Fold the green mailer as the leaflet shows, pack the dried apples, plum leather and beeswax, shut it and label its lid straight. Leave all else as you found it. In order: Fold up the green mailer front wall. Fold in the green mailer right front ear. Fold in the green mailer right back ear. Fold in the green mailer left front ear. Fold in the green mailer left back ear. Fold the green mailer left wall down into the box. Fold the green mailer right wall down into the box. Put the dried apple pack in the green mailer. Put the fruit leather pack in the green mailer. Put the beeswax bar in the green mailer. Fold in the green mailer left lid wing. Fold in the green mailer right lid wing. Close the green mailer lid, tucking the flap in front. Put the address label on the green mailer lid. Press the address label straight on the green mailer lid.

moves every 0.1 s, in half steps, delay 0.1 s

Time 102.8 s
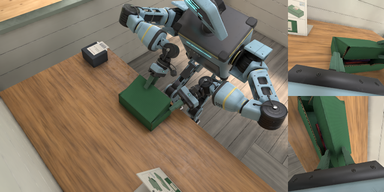C554 R517708413455578456444437446038e490659493 L545714386419537455451499587000e642675357

R505500507546502452500
R508502511546500452526e507510482
R513506512539500460500
R517512513529500470500
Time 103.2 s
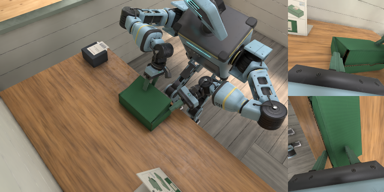C554 R518708415481597482430474433064e491660491 L545714386419537455451499587000e642675357

R515524511518500480500
R507530507510500490500
R505532503505500495500
R502530500
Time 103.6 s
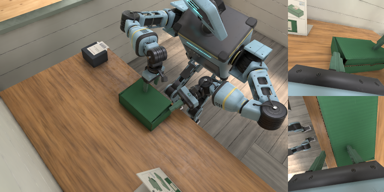C554 R521711417496600496428495431069e491664488 L545714386419537455451499587000e642675357

R500522500
R500514498
hold
R498506498
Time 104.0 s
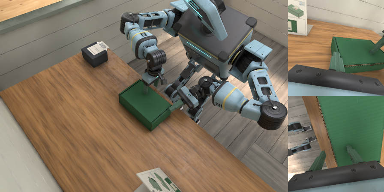C554 R521716417497600497428496431068e491667488 L545714386419537455451499587000e642675357

hold
hold
hold
R500464502 L503484493
R503432504e509458504 L509452492506498489500
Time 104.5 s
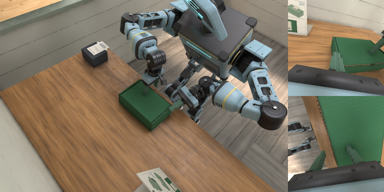C554 R521715417497600497428496431068e491666488 L545714386419538455451500587000e643674357

R505444503 L531452500513498475500
L557484509524498458500e543436510
L567502511529498449500e541452510
R498502498 L570504515530498447500e531486504
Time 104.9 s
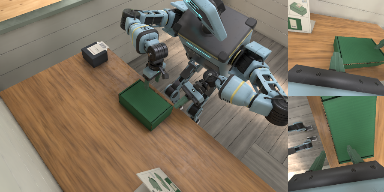C554 R522706418497600497428496431068e492661489 L554708386431560460450500587000e651662359

L575504518532500445500e524512497
L583502518535500440500e512510500
L591500518538500435500
L594496522540500433500
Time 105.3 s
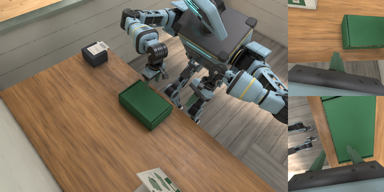C554 R522706418497600497428496431068e492661489 L568708389458587476450500587000e655664358

L592492522538500433500
L562494514526500456500
L523498504511500482500
hold
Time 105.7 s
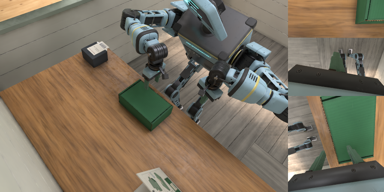C554 R522706418497600497428496431068e492661489 L586707393499600500450499587000e655662359

hold
hold
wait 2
L500502498
hold
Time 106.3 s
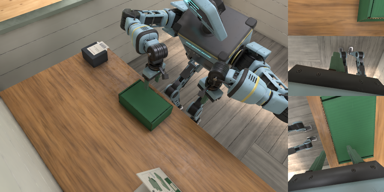C554 R522706418497600497428496431068e492661489 L586707393500600500450500587000e655662359

hold
hold
B499502496
B495508483
L502500500 B489516465
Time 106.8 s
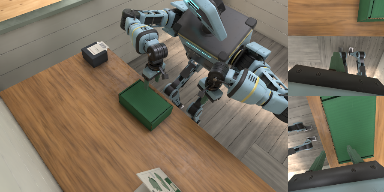C554 R521706419498600497427496431068e493661491 L585707393500600500451500587000e653663358

B484523450
B481527442
B482527441
B485523449
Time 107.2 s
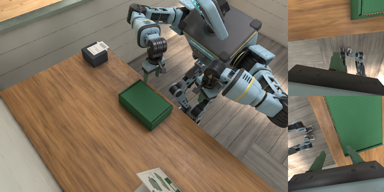C554 R522706430497600498419496442068e502661504 L582707396500600500463500593000e646663353

B489517463
B494508483
hold
hold
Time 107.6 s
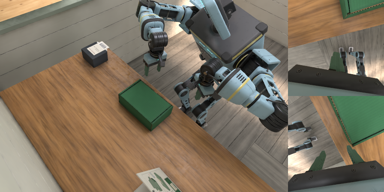C554 R524706440497600498413496451068e513661516 L580707399500600500474500596000e638663349

hold
hold
hold
hold
